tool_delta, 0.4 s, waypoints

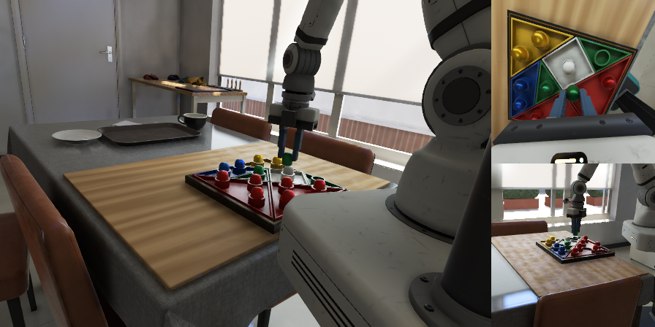R 125 214 740, -1 100 0, 89 1 -45, 25. Camera 321, 3 32 95, 100 -9 0

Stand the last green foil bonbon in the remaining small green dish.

R553565504500501500497
